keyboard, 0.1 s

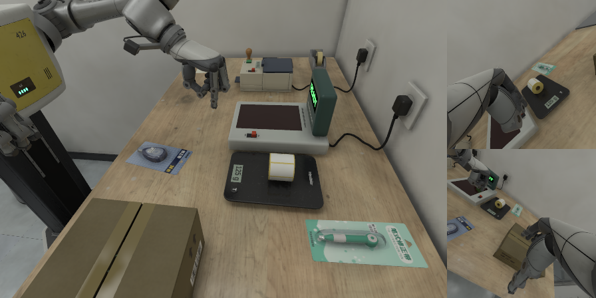R -332 169 261, 0 100 0, 99 0 -16, 104, tips 9 -10 133, 25 112 135, 7 113 135, -11 113 131. L -41 272 496, 18 98 -10, -91 20 36, 0, tips 23 -48 87, 19 -52 134, 6 -47 80, -11 -43 72. Camera 447, -4 64 77, 100 6 0

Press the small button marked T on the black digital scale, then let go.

L> d6 f11 s21 k1 e2 l2
